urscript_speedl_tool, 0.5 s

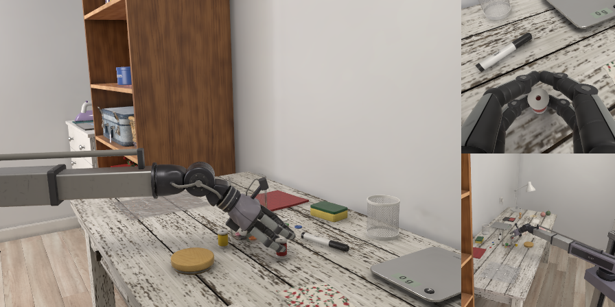R 112 410 1007, 78 63 1, 2 0 -100, 0, tips 18 -4 147, 18 9 147, -18 15 146, -18 -14 147. Camera 458, -1 20 98, 100 4 0

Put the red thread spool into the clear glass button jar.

speedl(in_tool([0.083, 0.000, -0.066, 0.00, 0.04, 0.00]), a=5)
rq_move(255)
set_thumb([0.000, 0.000, 0.000])
set_index([0.000, 0.000, 0.000])
set_middle([0.000, 0.000, 0.000])
set_ring([0.000, 0.000, 0.000])
